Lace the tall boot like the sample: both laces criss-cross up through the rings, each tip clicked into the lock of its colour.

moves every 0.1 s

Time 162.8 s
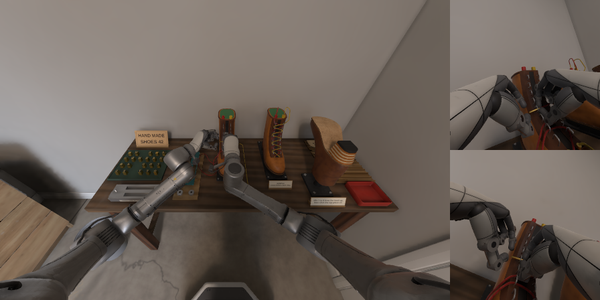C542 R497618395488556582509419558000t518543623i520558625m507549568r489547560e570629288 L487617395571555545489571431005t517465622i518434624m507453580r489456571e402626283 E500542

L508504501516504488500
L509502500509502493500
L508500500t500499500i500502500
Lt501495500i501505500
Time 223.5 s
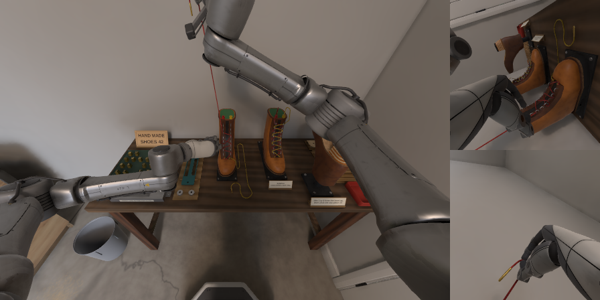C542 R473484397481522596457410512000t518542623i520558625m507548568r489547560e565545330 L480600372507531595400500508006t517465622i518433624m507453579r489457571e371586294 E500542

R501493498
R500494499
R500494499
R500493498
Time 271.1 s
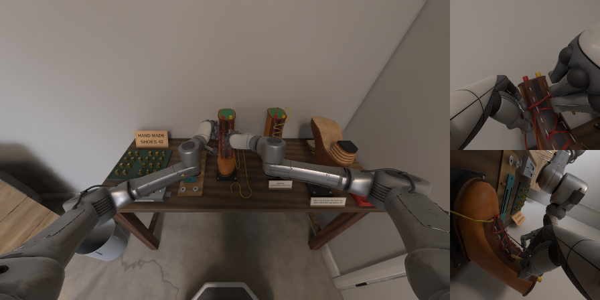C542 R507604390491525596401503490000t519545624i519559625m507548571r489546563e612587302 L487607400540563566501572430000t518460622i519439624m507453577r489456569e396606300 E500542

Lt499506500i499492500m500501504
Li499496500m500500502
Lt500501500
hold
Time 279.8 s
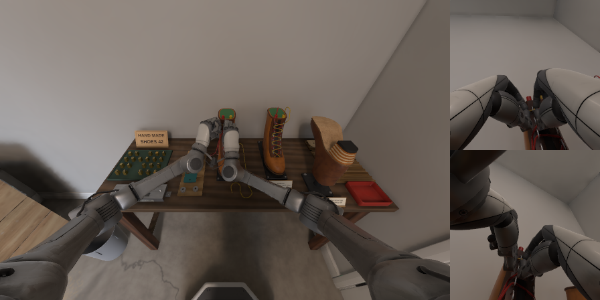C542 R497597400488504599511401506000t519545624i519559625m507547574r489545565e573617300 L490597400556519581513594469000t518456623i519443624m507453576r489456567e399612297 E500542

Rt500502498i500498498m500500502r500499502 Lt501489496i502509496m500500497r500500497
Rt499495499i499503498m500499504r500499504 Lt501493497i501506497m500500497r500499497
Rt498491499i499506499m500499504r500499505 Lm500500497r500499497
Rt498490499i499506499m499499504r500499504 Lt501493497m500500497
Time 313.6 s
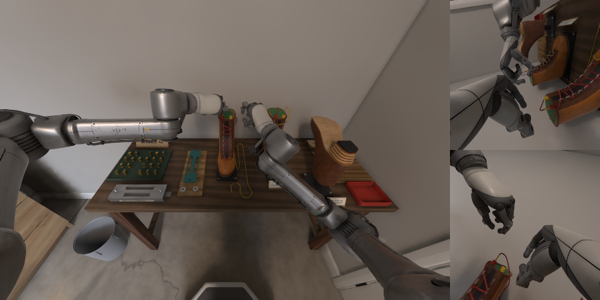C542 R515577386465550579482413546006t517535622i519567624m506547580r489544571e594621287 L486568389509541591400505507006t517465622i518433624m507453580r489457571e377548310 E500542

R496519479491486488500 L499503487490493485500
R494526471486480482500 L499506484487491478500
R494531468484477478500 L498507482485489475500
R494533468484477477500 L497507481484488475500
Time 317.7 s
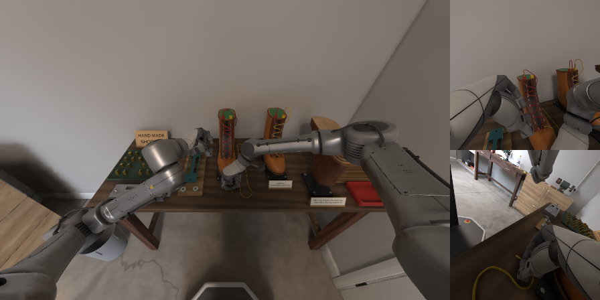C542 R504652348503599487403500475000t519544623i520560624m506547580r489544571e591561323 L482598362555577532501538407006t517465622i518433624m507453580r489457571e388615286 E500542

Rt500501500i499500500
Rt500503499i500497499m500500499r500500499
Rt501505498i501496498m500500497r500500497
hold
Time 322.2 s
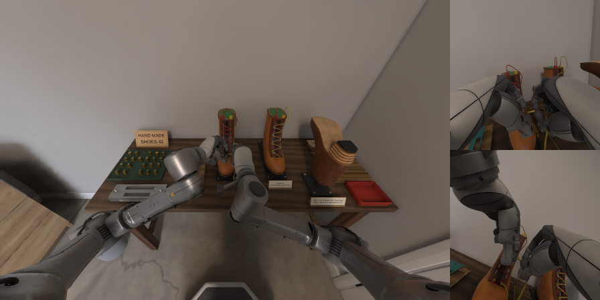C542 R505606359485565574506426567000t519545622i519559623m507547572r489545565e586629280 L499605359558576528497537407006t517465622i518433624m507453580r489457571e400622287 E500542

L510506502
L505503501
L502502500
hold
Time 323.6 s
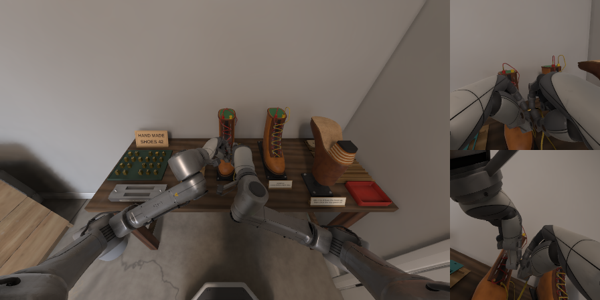C542 R505606359485565574506426567000t519545622i519559623m507547572r489545565e586629280 L501607360559576528496537407000t518458623i519441624m507453580r489457571e402623287 E500542

Lt500493497i501507496
Lt500495498i501504498r500500497
Rt500502499i500498500m500500501 Lt500495499m500500497r500500497
Rt500501500i500499500 Lm500500497r500500497
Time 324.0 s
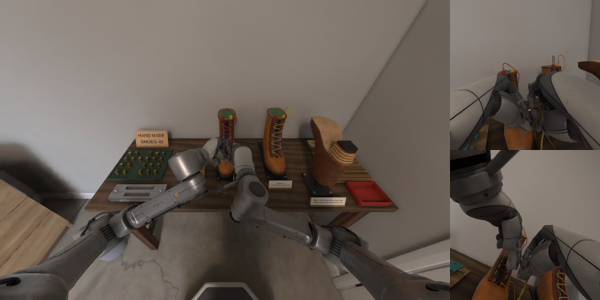C542 R505606359485565574506426567000t519545622i519559623m507547572r489545565e586629280 L501607360559576528496537407000t518458622i520442623m507453576r489456567e402623287 E500542

Rt500499500i500501500m500500499 Lt500495498m500500497r500500497
Rm500500499 Lt500495498m500500497r500499497
Rt500499500i500502500
Rt500498500 Lt500495498m500500497r500499498
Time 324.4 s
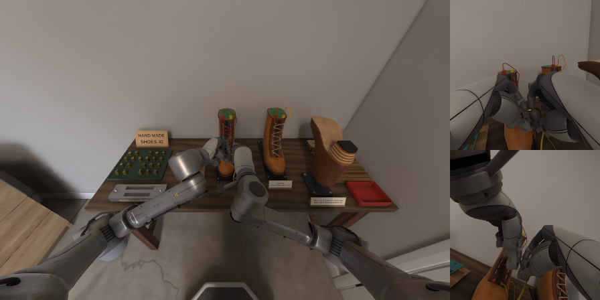C542 R505606359485565574506426567000t519544622i519560623m507547572r489545565e586629280 L501607360559576528496537407000t518457622i520441623m507453572r489456563e402623287 E500542

Rt499496500i499503500
Rt498490500i499506500m500500502r500500502 Lt500495498m500499498r500499498
Rt498489500m500501504r500499504
Rt499494500i500503500m500501504r500499505
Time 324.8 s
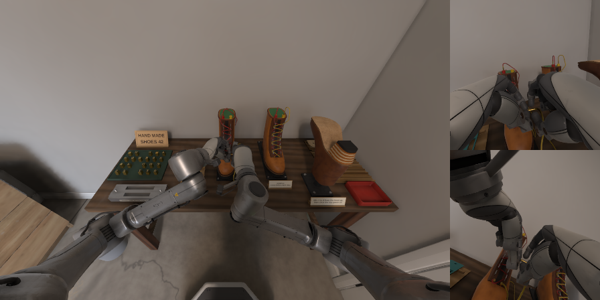C542 R505606359485565574506426567004t517536622i518565623m507547573r489544567e586629280 L501607360559576528496537407000t518457622i520441623m507452569r489455561e402623287 E500542

R501499499t500499500m500501504r500499504
R504497498500497501500
R508495496500494501500m500500502
R511495495500493502500m500500502r500500501
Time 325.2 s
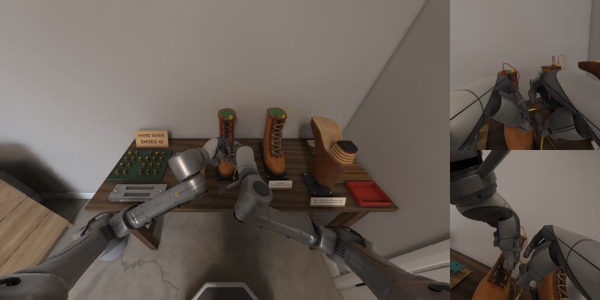C542 R506605358482565573504426567006t517535622i519566623m507548577r489543571e590628279 L501607360559576528496537407000t518457622i520441623m507452569r489455561e402623287 E500542

R510495495500494502500
R505496497m500500502
R501498499501499500500
L499499499
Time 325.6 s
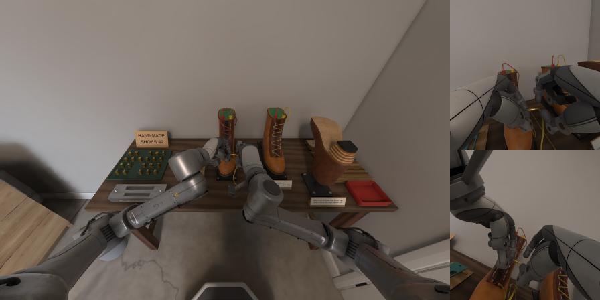C542 R508604357477565573502426567006t517535622i519566623m507548579r489543571e595627277 L501607360559576528496537407000t518457622i520441623m507452569r489455561e402623287 E500542

R500499499
R500499499
R499501501500502502500
R497504502499505503500
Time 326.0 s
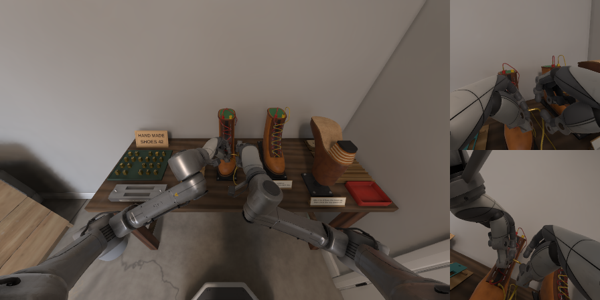C542 R508604358477564573503426567006t517535622i519566623m507548579r489543571e594627277 L501607360559576528496537407000t518457622i520441623m507452569r489455561e402623287 E500542

R496505503499506504500e486507500
R496505503500506503500
hold
R499501500500501501500
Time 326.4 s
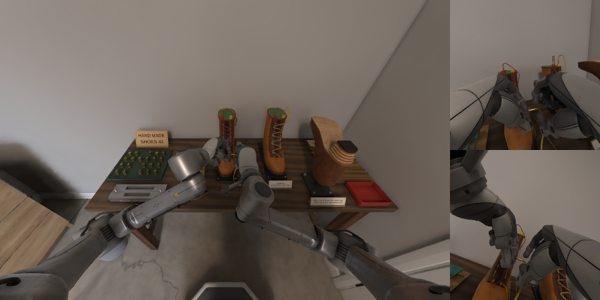C542 R507606359480564574511426567006t517535622i519566623m507548579r489543571e589630277 L501607360559576528496537407000t518457622i520441623m507452569r489455561e402623287 E500542

hold
Rt501503500i500497500
Rt501505500i500496500
Ri500496500
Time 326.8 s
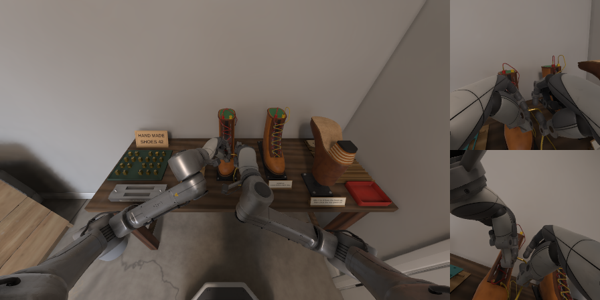C542 R507607359479564574512427567002t517537622i519564623m507548579r489543571e589630277 L501607360559576528496537407000t518457622i520441623m507452569r489455561e402623287 E500542

Rt501505500i500496500
Rt501505500i501496500
Rt501505500i501495500
Rt501505500i501495500
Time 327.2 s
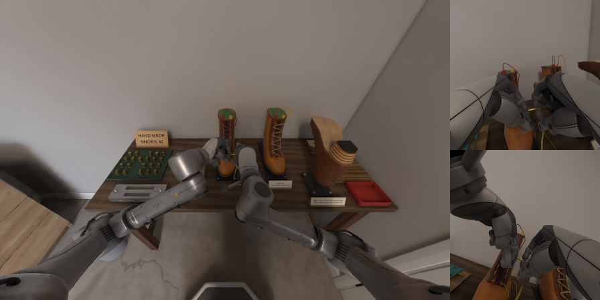C542 R507607359479564574512427567000t518543623i519560624m507548579r489543571e589630277 L501607360559576528496537407000t518457622i520441623m507452569r489455561e402623287 E500542

Rt501505500i500495500
Rt500502499i500499499
Rt501505498i501495498m500499500r500500499
R500499499t501506497m500499497r500500497
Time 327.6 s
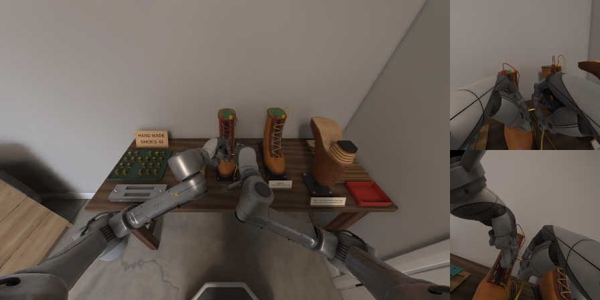C542 R507607359479564574512427567000t518543623i519560624m507547580r489543571e589630277 L501607360559576528496537407000t518457622i520441623m507452569r489455561e402623287 E500542

Rt501506498
Ri500495498m500500496r500500497
Rm500500497r500501497
hold
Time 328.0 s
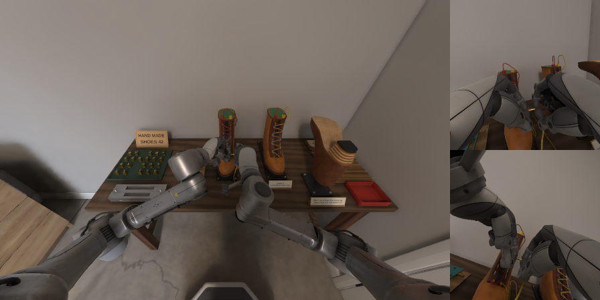C542 R507606359479564574512427567000t518544623i519559625m507547576r489543568e589630277 L501607360559576528496537407000t518457622i520441623m507452569r489455561e402623287 E500542

hold
Lt500495498r500499500
Rm500501499r500500499 Lt500498499i500502499
Lt500501500i500499500r500501500
Lr500501500
Lt500501500
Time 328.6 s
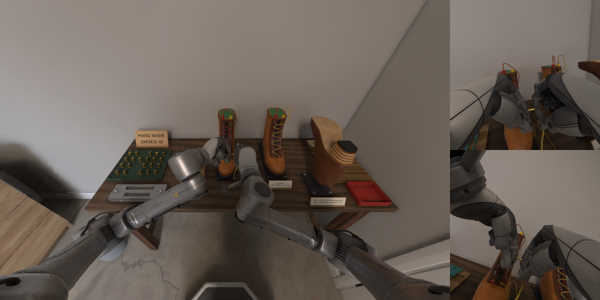C542 R507606359479564574512427567000t518544623i519559625m507548574r489544565e589630277 L501607360559576528496537407000t518459622i519440624m507452569r489455561e402623287 E500542

Rt501506498m500500499r500501499 Lt500501500i500499500
Ri501494498 Lt500502500i500498500
Ri501494497 Lt499505500i499495500m500500501r500500501
Rm500500499 Li499495500m500501505r500501505
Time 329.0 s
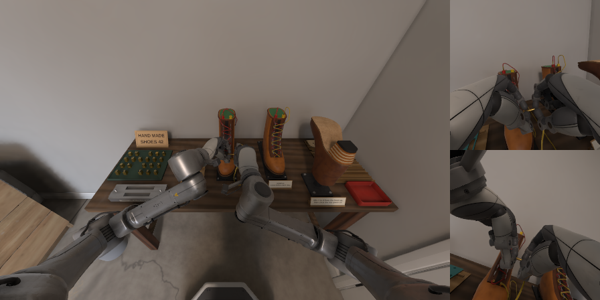C542 R507607359479564574512427567000t518544623i519558625m507548573r489545564e589630277 L501607360559576528496537407000t518460622i520439624m507452569r489455561e402623287 E500542

Lm500501508r500501506
Lt500502500m500501508r500501506
Rr500500499 L499498499499500500500r500501506e496496503
L497496498498500500500
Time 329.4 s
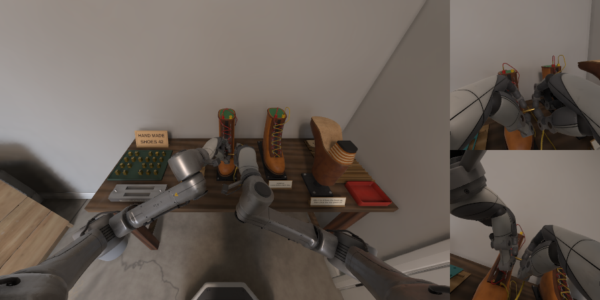C542 R507607359479564574512427567000t519544623i519558625m507548572r489545564e589630277 L501607360559576528496537407004t517464622i519434624m507453577r489456567e401622287 E500542

R500500500499501499500 L492494499495499501500m500500502
R499501502498501498500 L486494501492497502500
R498503505496502497500 L478500507489497502500
R497505509493503495500 L471507513487498501500
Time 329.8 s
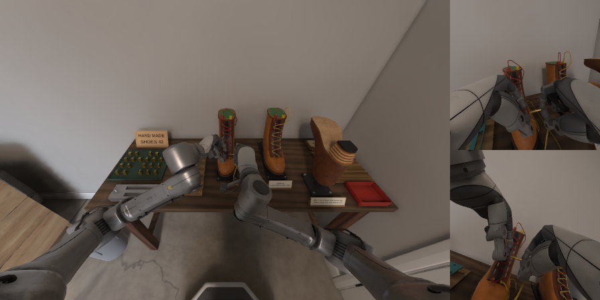C542 R507608360482567572511428569000t519544623i519558625m507548572r489545563e587630278 L495606361557580520498526404005t517465622i519434624m507454580r489457571e397618290 E500542

R495508514490505493500 L468513518486498501500
R494511518489506491500 L469517521487499500500
R495514521487506490500e477490526 L478522524485501499500
R495518525486506490500e476488527 L489525527482502499500
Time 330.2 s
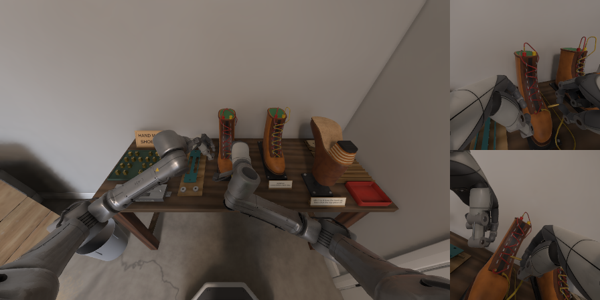C542 R506613368496579561509439579000t519544623i519558625m507548572r489545563e579627287 L483614369557582503498505400005t517465622i519434624m507454580r489457571e390611292 E500542

R495519526488506491500m500500499e477489523 L496523525483503498500
R495518523491505493500t501507497 L498518520487504497500
R496514515495503496500i501493497r500500499 L498512512492503497500
R497509507t501508497i501493496m500500498r500501498 L499505505496502498500
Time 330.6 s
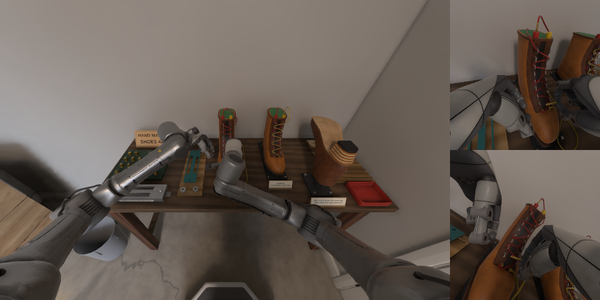C542 R504622377509587549509450586000t519544623i519558625m507548571r489545563e570624294 L481622377560578483493484401005t517465622i519434624m507454580r489457571e391606297 E500542

R498504502500500500500t501507497i501494497
Rt501507497
Rt501506498
Rt501505498i501496498m499500502r500499502
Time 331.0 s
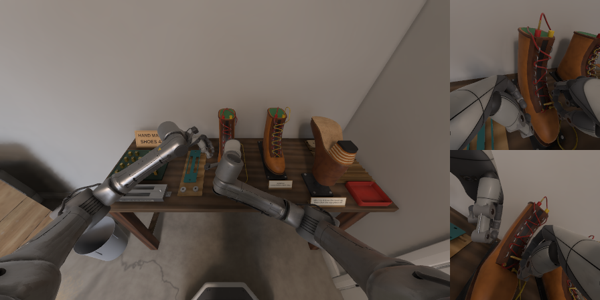C542 R503623378509587549509451586000t519545623i519558624m507548570r489546562e570624294 L481622378560578482492483402005t517465622i519434624m507454580r489457571e391606298 E500542

hold
Rm500500503r500499503
L501499499
R501498499 L502499500
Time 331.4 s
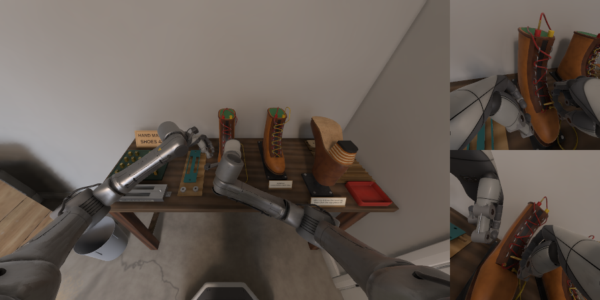C542 R503623378509587549509451586000t519545623i519559625m507548572r489545564e570624294 L481623378560578482492483402005t517465622i519434624m507454580r489457571e391606298 E500542

hold
L501499499
hold
hold
R500502502499500501500 L502501500503500500500
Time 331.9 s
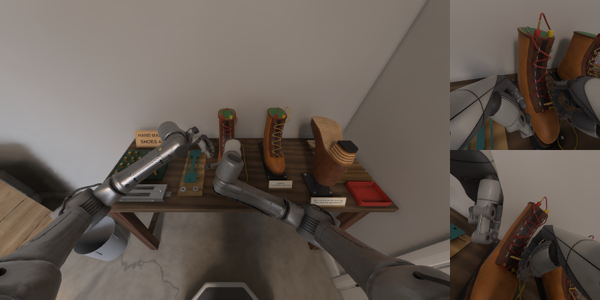C542 R503623378509587549509450586000t519545623i519559625m507548573r489545565e570624294 L482623378560578482492483402005t517465622i519434624m507454580r489457571e392606298 E500542

R500504505497500502500 L503502500505500500500
R499504505497501501500 L503503500506500500500
R497503503497501500500 L503502501506500500500
R497503502498499503500 L503502501506500500500
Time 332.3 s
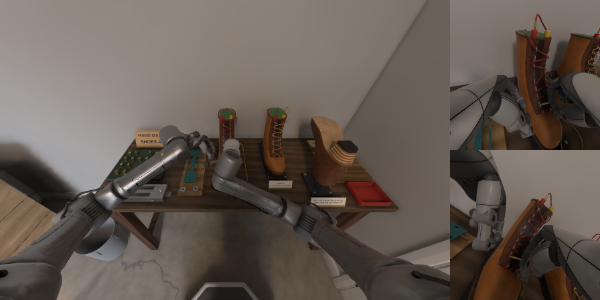C542 R502625380508589545510454588000t519545623i519559625m507548573r489545565e568624295 L482624379560579488492491401005t517465622i519434624m507454580r489457571e392609296 E500542

R498503501500496508500 L503502500507500500500
R499504501500494512500 L503503500507500500500
R497504501500494513500e513504492 L503503500506499500500
R495504502500495511500 L503503501506499500500
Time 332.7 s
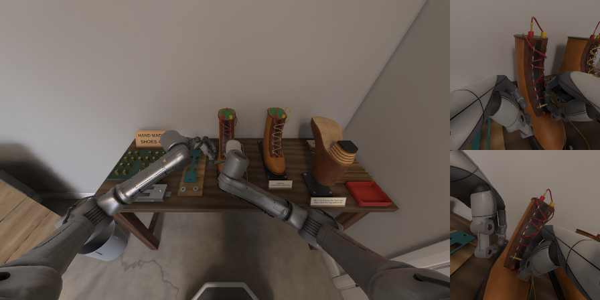C542 R499627381490589544510457590000t519545623i519558625m507548573r489545565e571625292 L483626380560580497493502400005t517465622i519434624m507454580r489457571e393612293 E500542

R494502501500495509500 L503503501507500500500
R494501501500496507500 L502504500506500500500
R495501500500498505500 L502503500506500500500
R497501500
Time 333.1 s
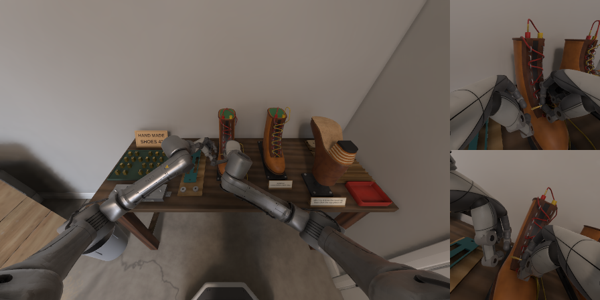C542 R497628382480588543510458590000t519545623i519558625m507548573r489545565e572627290 L484627381560580503492510401005t517465622i519434624m507454580r489457571e394615291 E500542

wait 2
L501499499
L501499499501500500500
L502500499507499498500
L504502499514499496500
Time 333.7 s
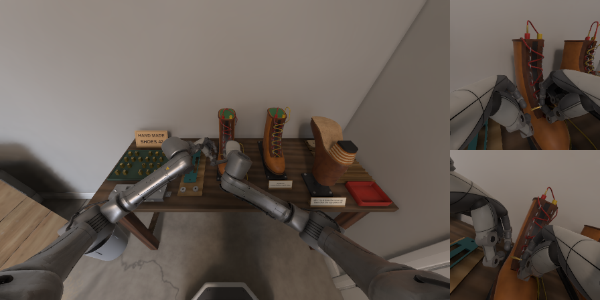C542 R496628382480588543510458590000t519545623i519558625m507548573r489545565e572627290 L485627381561579508493515401005t517465622i519434624m507454580r489457571e395618289 E500542

L506503499522498493500
L507504499527497492500
L508505499524498493500
L509505499517498495500
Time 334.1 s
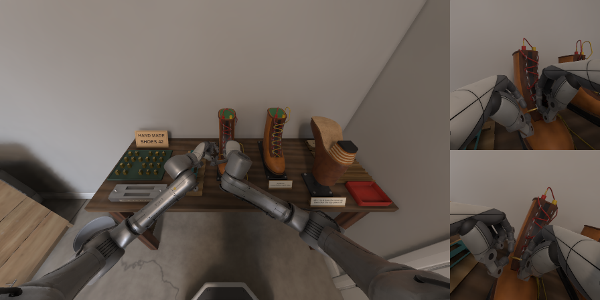C542 R497628382480588543510458590000t519545623i519558625m507548573r489545565e572627290 L488629383567566533498547412005t517465622i519434624m507454580r489457571e404632274 E500542

L508503500509499497500
L507501500t500499500i500502500
Lt501495500i501505500
hold
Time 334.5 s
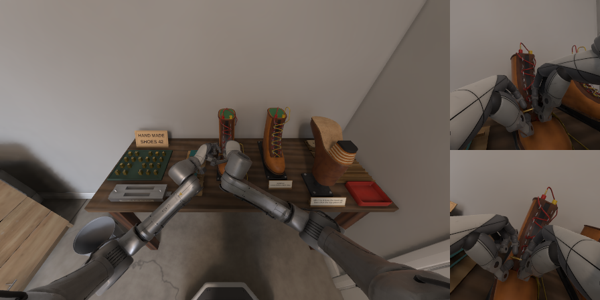C542 R496628382480588543510458590000t519545623i519558625m507548573r489545565e572627290 L490629383569561539500553415003t517464622i519436624m507454580r489457571e410636271 E500542

Lt501495500i501505500
Lt501495500i500505500
Lt501495500i500505500
Lt501495500i500505500
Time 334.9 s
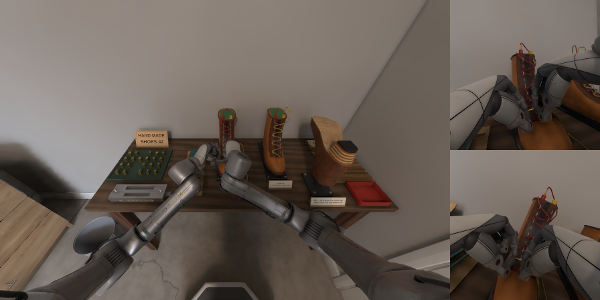C542 R496628382480588543510458590000t519545623i519558625m507548573r489545565e572627290 L490629383569561539500553415000t518458623i519441624m507454580r489457571e410636271 E500542

Lt500498499i500503498
L501501499t500494497i501507495m500500498r500499498
Lt501491495i502510493m500500496r500500497
Lt500495497i501505497r500500497
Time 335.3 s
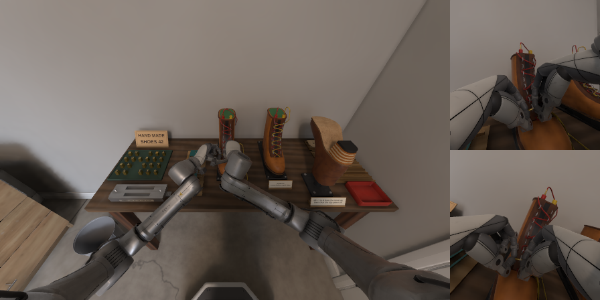C542 R496628382480588543510458590000t519545623i519558624m507548573r489545565e572627290 L490629383569561539500553415000t519456622i520443622m507453578r489456569e410636271 E500542

Rm500500501 Lt500497499i501502499m500500496r500500497
Rt500501499i500498499m499500502r500499502 Lt500496499i501503499m500500497r500500497
Rt499495499i499504499m499499505r500499505 Lt500496499i500503499m500500497r500500497
Rt499491499i499507499m500500506r500499506 Lt500495498i500504498m500500497r500500497
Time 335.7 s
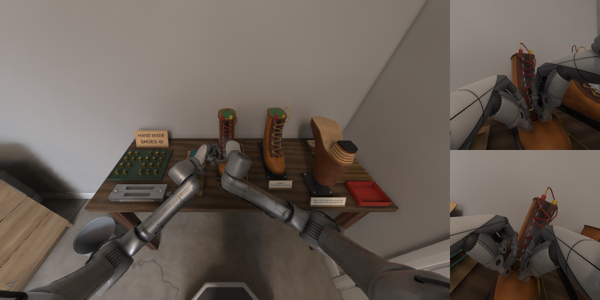C542 R496628382480588543510458590000t518543623i519559624m507547575r489544567e572627290 L490629383569561539500553415000t519456622i520442623m507453574r489456566e410636271 E500542

Rt499492499i499508499m500500506 Lt500494498i501505498m500500497r500499497
Rt499494500m500500502 Lt500493497i501506497m500500497r500499497
Rt500498500i500502500m500500501 Lt500493497m500500497
Lt500492497i501507497m500499498r500499498
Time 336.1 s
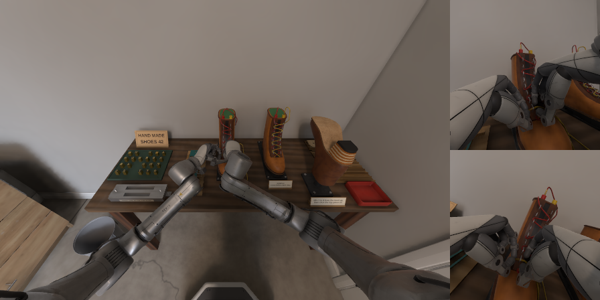C542 R497628382480588543510458590005t517535622i518566623m507547580r489544571e572627290 L490629383569561539500553415000t519456622i520443623m507453570r489455562e410636271 E500542

Lt500496498i501504499m500499498
R501497498 L500499499t500497498i501503499m500498499r499499499
R501495497 L498499499t500496498r499499499
R501492495 L495499499500499502500t500496498r500499500
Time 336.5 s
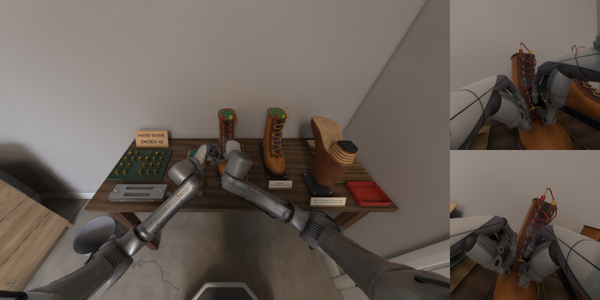C542 R497627381480588543510458590005t517535622i519566623m507547580r489544571e572627290 L490629383569561539500553415000t519457622i520443623m507451568r489454561e409636271 E500542

R500489493501500500500 L491497498500498503500t500496498
R498488491504499501500 L486495497500496505500t500496498
R495490491508497502500 L482493496499495507500e488496500
R491493492514496504500 L481491494499495508500
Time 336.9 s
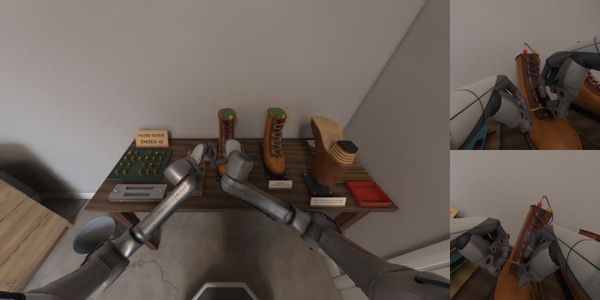C542 R496624379479586546510455589005t517535622i519566623m507547580r489544571e573628289 L485629382563565541501553415000t519457622i520443623m507451568r489454561e406635270 E500542

R488497493519495506500 L480489493499495509500t500495498
R486500494518494505500e504511481 L480489493499495509500t500496499i500503499
R485502495515494504500e501508487 L482489493499495508500t500496499
R488503497509497503500e497505492 L487491494500496506500t500495498
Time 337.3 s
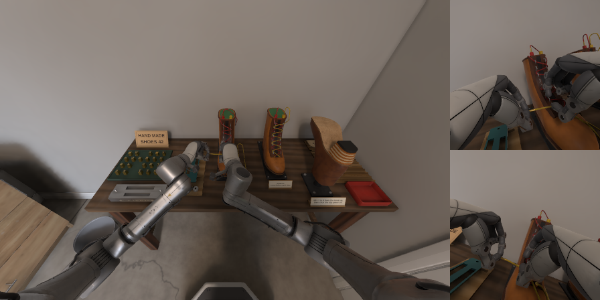C542 R490622377469569565507433574005t517535622i519566623m507547580r489544571e574632282 L475624380550574545501552414000t519456622i520442623m507451568r489454561e400633270 E500542

R491503499504498502500 L491494496500497504500t500495498i500504498
L495497498
hold
hold
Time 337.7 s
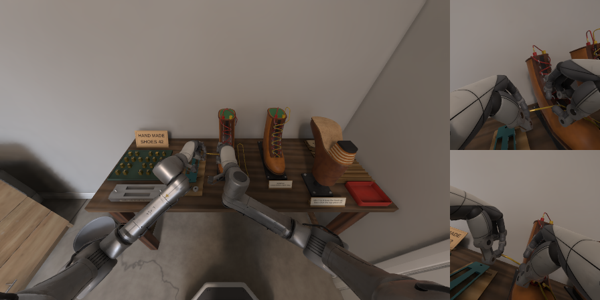C542 R487623377467566567507431572005t517535622i519566623m507547580r489544571e573633281 L472623379546576546501552414000t519456622i519442624m507451568r489454561e399632269 E500542

hold
R500499499
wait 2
R500501501500500499500
R499503503501500498500
R497505505501500497500
